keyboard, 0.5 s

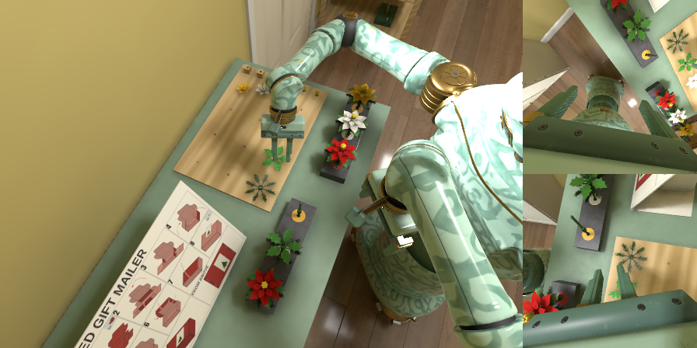R 26 802 460, -2 90 -44, -100 0 5, 26. L 203 625 210, 0 100 0, -24 0 97, 110. Base. Camera 1696, -3 89 45, 100 4 0

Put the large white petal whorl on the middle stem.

R> d18 f35 w106 k2 e7
